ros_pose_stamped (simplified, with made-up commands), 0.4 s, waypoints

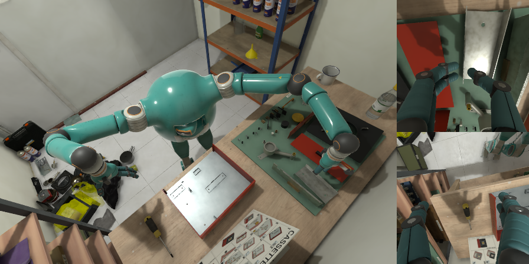R 356 -368 217, 0 -1 -100, -18 98 -1, 126, tips 0 -75 146, 12 74 147, -12 74 147. L 582 446 74, 0 0 -100, 20 -98 0, 16, tips 0 17 146, 12 -16 147, -12 -16 147. Base. Camera 762 -66 972, -55 9 -83, 35 93 -13
right_pose: {position: {x: 0.3556, y: -0.3680, z: 0.2168}, orientation: {x: 0.092, y: -0.996, z: 0.006, w: 0.001}}
right_gripper: {position: 0.1261}
right_thumb: {thumb_x: 0.0000, thumb_y: -0.0749, thumb_z: 0.1456}
right_index: {index_x: 0.0115, index_y: 0.0736, index_z: 0.1467}
right_middle: {middle_x: -0.0115, middle_y: 0.0736, middle_z: 0.1467}
left_pose: {position: {x: 0.5821, y: 0.4457, z: 0.0745}, orientation: {x: -0.995, y: -0.100, z: 0.002, w: 0.002}}
left_gripper: {position: 0.0158}
left_thumb: {thumb_x: 0.0000, thumb_y: 0.0171, thumb_z: 0.1455}
left_index: {index_x: 0.0115, index_y: -0.0157, index_z: 0.1466}
left_middle: {middle_x: -0.0115, middle_y: -0.0157, middle_z: 0.1466}
base: {forward: 0.0000, left: 0.0000, turn_left: 0.000}

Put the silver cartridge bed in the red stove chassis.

right_pose: {position: {x: 0.3559, y: -0.3680, z: 0.2166}, orientation: {x: 0.092, y: -0.996, z: 0.006, w: 0.001}}
left_pose: {position: {x: 0.5917, y: 0.4448, z: 0.0318}, orientation: {x: -0.994, y: -0.106, z: 0.002, w: 0.002}}
left_thumb: {thumb_x: 0.0000, thumb_y: 0.0168, thumb_z: 0.1458}
left_index: {index_x: 0.0115, index_y: -0.0165, index_z: 0.1469}
left_middle: {middle_x: -0.0115, middle_y: -0.0165, middle_z: 0.1469}
base: {forward: 0.0000, left: 0.0002, turn_left: 0.000}
